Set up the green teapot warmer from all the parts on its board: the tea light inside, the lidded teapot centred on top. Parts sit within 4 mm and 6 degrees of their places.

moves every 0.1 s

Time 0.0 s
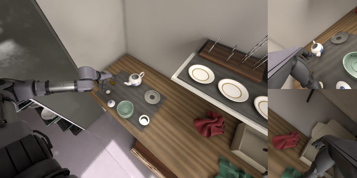C557 R650647244500600500566500575096t515488623i526605624m505606625r484606622l460602603e578633180 L455658363500600500434500425096t515512623i526395624m505394625r484394622l460398603e373587301 E541557

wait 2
Rr501490501l500498501
Rr504458494l505476507
Rr505437467l511447495
Rr504448447l512439467
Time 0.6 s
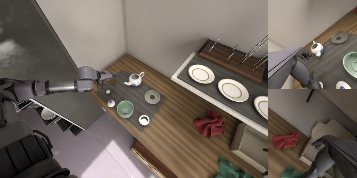C557 R650647244500600500566500575096t515488623i526605624m505606625r488563614l466576610e578633180 L455658363500600500434500425096t515512623i526395624m505394625r484394622l460398603e373587301 E541557

Rr501477457l507461453
Rr500496478l502489465
Rr500499493l499502485
Rr500500495l500501494
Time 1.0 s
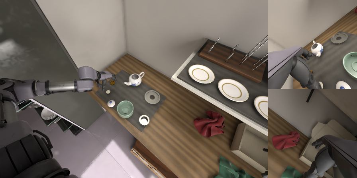C557 R650647244500600500566500575096t515488623i526605624m505606625r489539570l473538563e578633180 L455658363500600500434500425096t515512623i526395624m505394625r484394622l460398603e373587301 E541557

R494501498500501500500t500503501i500497501m500496500 L502501494
R484502495500502500500t500507501i499493501m500493500r500501498 L504503485499500501500
R471504490500504500500t500510501i499490501m500490500 L506507472497500502500
R458505486500506500500t500511501i499490500m500489500 L508509460497500503500e495523485
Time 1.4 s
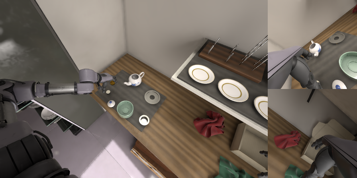C557 R644647242501600500568500573089t515495624i525598626m505600625r489540566l473538560e574637176 L457660357499600498434498425096t515512623i526395624m505394625r484394622l460398603e372587300 E541557

R451506484500508501500t500510500i499490500m500489500 L508510456497500503500e496545473
R448507483500509501500t500511500i499490500m500489500 L508510459497500502500
R449506484500509501500t500504500i500499500m500498500 L507511459496500502500
R448507484500509501500t501517499i499493500m500492499r500500497l500500498 L506514455497500503500
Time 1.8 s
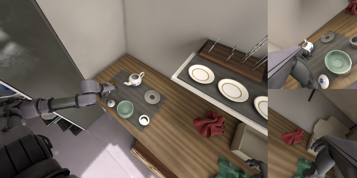C557 R623650235501600500576499564066t515506625i524587626m505587625r489540566l473538560e559646168 L460664339495600494435492425096t515512623i526395624m505394625r484394622l460398603e372608287 E541557

R456506486500507501500t500502500i500499500m500498500r500500499l500500499 L505518451497500503500
R468504489499504501500t500501500i500497500m500497500r500500501l500500501 L504521451497500503500
R481502494499502501500r500500502l500500501 L502523452497501502500
R492501498r500500501 L500525453498501502500
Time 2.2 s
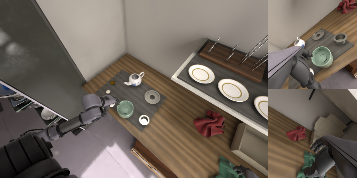C557 R609651231500600500581500559060t515510625i524585626m505585625r489540566l473537560e545652168 L461672319492599490435487425096t515512623i526395624m505394625r484394622l460398603e383635258 E541557

L497528454498500502500
L495530456
R500500500500500500500 L491532459
L488534461500500500500
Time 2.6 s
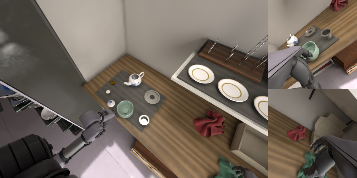C557 R611654232500600500581500559060t515510625i524585626m505584625r489540566l473538560e547654169 L461687300490599489436485425096t515512623i526395624m505394625r484394622l460398603e398644226 E541557

L487536462
L485537465501500499500
L483537469502500498500
L480539471
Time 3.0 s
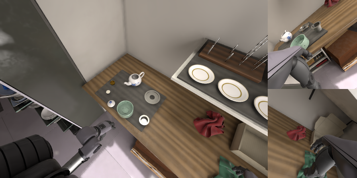C557 R608652230500600500581500559060t515510625i524585626m505584625r489540566l473538560e544652169 L452700285491599490435487425096t515512623i526395624m505394625r484394622l460398603e397633206 E541557

L479540473502500498500
L478540475502500498500
L480534480502500498500
L485526487
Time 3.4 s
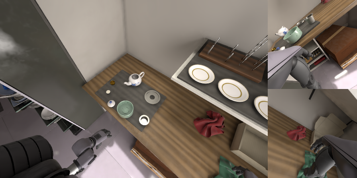C557 R608652230500600500581500559060t515510625i524585626m505584625r489540566l473538560e544652169 L444715275493599492434490425096t515512623i526395624m505394625r484394622l460398603e393627201 E541557

L491515493
hold
hold
hold
B500501501
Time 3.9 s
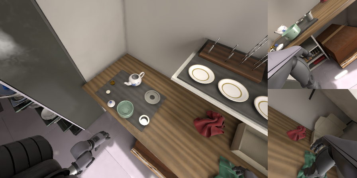C557 R608652230500600500581500559060t515510625i524585626m505584625r489540566l473538560e544652169 L441720273494600493434491425096t515512623i526395624m505394625r484394622l460398603e393626201 E541557

B502504506
L500500500 B504511515
B507520526
B509529537
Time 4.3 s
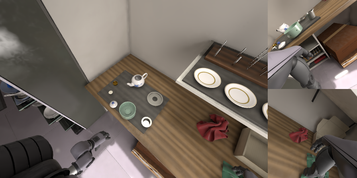C557 R604650237500600500580500560060t515510625i524585626m505584625r489540566l473538560e541650174 L437719276494600493436491424096t515512623i526395624m505394625r484394622l460398603e389625203 E541557

B511536546
B513542554
B515548563
B516554569
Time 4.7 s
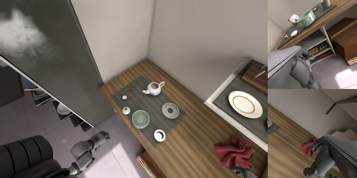C557 R605653234500600500580500560060t515510625i524585626m505584625r489540566l473538560e542653172 L438722274494600493436491424096t515512623i526395624m505394625r484394622l460398603e390628201 E541557

B516558574
B517561578
B517562581
B518564582
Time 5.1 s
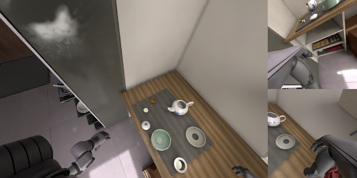C557 R610652229500600500581500559060t515510625i524585626m505584625r489540566l473538560e545652172 L443721270494600493435491425096t515512623i526395624m505394625r484394622l460398603e393627198 E541557

B518564583
B518563582
B517560577
L500501497500500500500 B516558574
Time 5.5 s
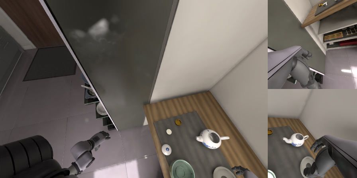C558 R605653234500600499580500560060t515510625i524585626m505584625r489540566l473538560e543653172 L438721273494600493436491423096t515512623i526395624m505394625r484394622l460398603e390628200 E541557

B515553568
B514547561
B512540552
B510533544
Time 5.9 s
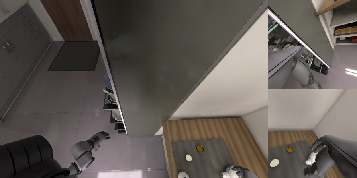C557 R609654236500600500581500559060t515510625i524585626m505584625r489540566l473538560e546654174 L442723277494600493435491425096t515512623i526395624m505394625r484394622l460398603e394629204 E541557

B509526535
B507519525
B504511514
hold
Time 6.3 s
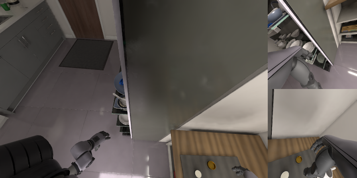C557 R607650235500600500581500559060t515510625i524585626m505584625r489540566l473538560e543650173 L440718277494600493435491425096t515512623i526395624m505394625r484394622l460398603e391625204 E541557

hold
hold
hold
hold
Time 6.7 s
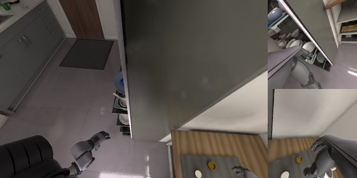C557 R607651232500600500581500559060t515510625i524585626m505584625r489540566l473538560e544651169 L440720273494600493435491425096t515512623i526395624m505394625r484394622l460398603e392626200 E541557

R500499500 L500499500
R500495500e500495500 L500495500e500495500
R500488500e500488500 L500488500e500488500
R500481500e500481500 L500481500e500481500
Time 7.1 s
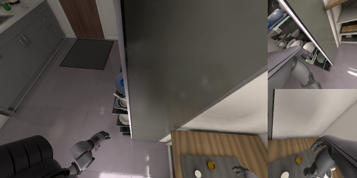C557 R607651232500600500581500559060t515510625i524585626m505584625r489540566l473538560e544651169 L440720273494600493435491425096t515512623i526395624m505394625r484394622l460398603e392625200 E541557

R500476500e502478501 L500476500e499477499
R500474500e502478502 L500475500e499477499
R500475500e502478502 L500475500e499477499
R500477500e501478501 L500477500e499478500
